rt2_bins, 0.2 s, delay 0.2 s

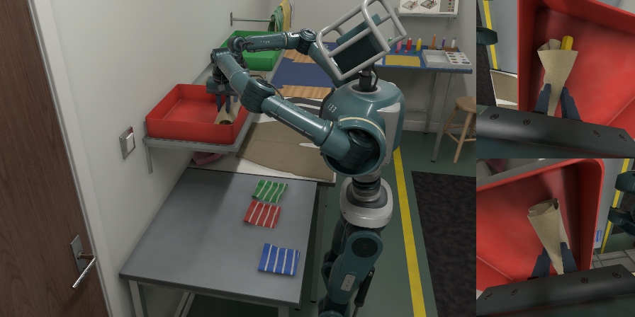R 515 -190 425, 4 34 -94, -100 -1 -4, 21. L 516 -78 431, 4 -14 -99, 100 2 4, 21. Base. Camera 87 1351 1095, 22 -83 -51, -97 -24 -3

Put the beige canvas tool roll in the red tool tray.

0 127 128 124 128 129 128 216 128 129 123 127 130 128 216 128 128 128
